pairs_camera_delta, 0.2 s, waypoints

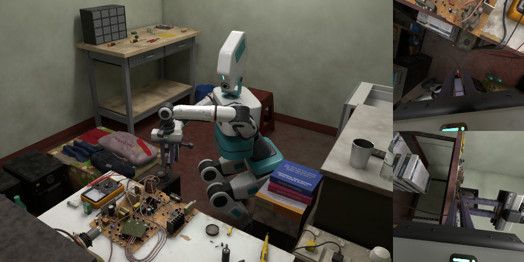R -121 154 1493, -5 47 -88, 0 -88 -47, 9. L -128 151 1463, -1 90 44, -100 -4 4, 24. Camera 866, 1 -88 -47

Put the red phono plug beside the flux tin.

R: position x=+0 y=+0 z=+0 rotation rx=+0.0 ry=+0.0 rz=+0.0 grip=-9 | L: position x=+0 y=+8 z=+4 rotation rx=+0.0 ry=-0.1 rz=+0.0
